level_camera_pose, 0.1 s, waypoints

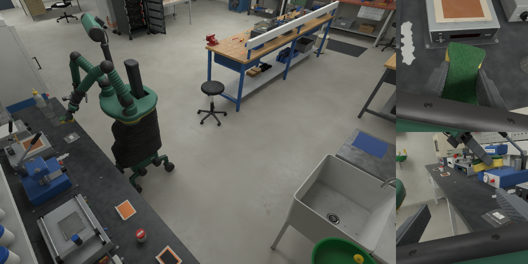R -1080 1135 1633, 38 9 -92, -91 -13 -39, 110. L -1065 1105 1368, -60 75 -27, -40 0 92, 44. Base. Camera 1328, -1 68 73, 100 1 0
R230784658538509408409487461110 L234776592440575473460500592044 B500500500

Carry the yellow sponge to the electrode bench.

L234784586442576471455500589042
